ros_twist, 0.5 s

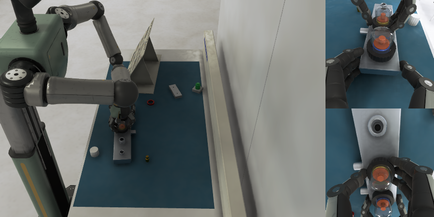R 343 56 960, -1 -1 -100, -99 -11 1, 50, tips 0 -33 145, 23 27 146, 0 35 147, -23 27 146. L 329 172 935, 11 -86 -50, -99 -12 -1, 76, tips 0 48 145, 23 -39 147, 0 -46 146, -23 -46 147. Base. Camera 583 -1103 2095, -3 75 -66, 100 2 -1

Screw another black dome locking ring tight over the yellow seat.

right_twist: {linear: {x: 0.000, y: -0.003, z: -0.002}, angular: {x: -0.01, y: -0.01, z: -2.13}}
right_gripper: {position: 0.035}
right_thumb: {thumb_x: 0.000, thumb_y: 0.000, thumb_z: 0.000}
right_index: {index_x: 0.000, index_y: 0.000, index_z: 0.000}
right_middle: {middle_x: 0.000, middle_y: 0.000, middle_z: 0.000}
right_ring: {ring_x: 0.000, ring_y: 0.000, ring_z: 0.000}
left_twist: {linear: {x: 0.000, y: 0.000, z: 0.000}, angular: {x: 0.00, y: 0.00, z: 0.00}}
left_gripper: {position: 0.061}
left_thumb: {thumb_x: 0.000, thumb_y: 0.000, thumb_z: 0.000}
left_index: {index_x: 0.000, index_y: 0.000, index_z: 0.000}
left_middle: {middle_x: 0.000, middle_y: 0.000, middle_z: 0.000}
left_ring: {ring_x: 0.000, ring_y: 0.000, ring_z: 0.000}
cmd_vel: {linear: {x: 0.000, y: 0.000}, angular: {z: 0.000}}
